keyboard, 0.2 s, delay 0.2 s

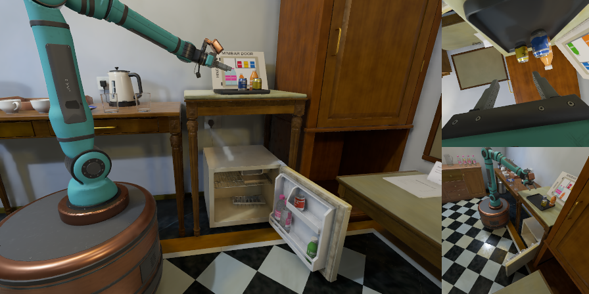R 34 -45 1197, 92 34 20, -21 -1 98, 70. Base. Camera 967, 0 31 95, 100 0 0

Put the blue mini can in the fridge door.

> d15 f17 w26 k1 q2 j2
